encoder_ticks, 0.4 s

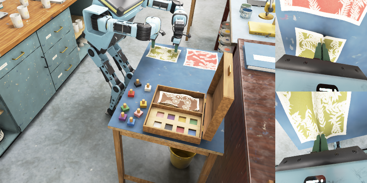R joints 118 -2 -102 107 -93 78 -82, 325 81 50, 0 0 -100, 20 -98 0, 2. L joints 108 29 -89 96 -99 87 -101, 512 116 48, 0 0 -100, 21 -98 0, 2. Torso joints 396. Base. Camera 1043 -1347 996, -38 63 -67, 85 52 0
3391,2027,884,3269,987,2935,1112,2,3273,2380,1039,3145,921,3041,904,2,396,0,0,2048

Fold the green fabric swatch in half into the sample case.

3425,2033,927,3279,1032,2966,1109,4,3306,2383,1061,3156,955,3077,908,4,396,0,0,2048
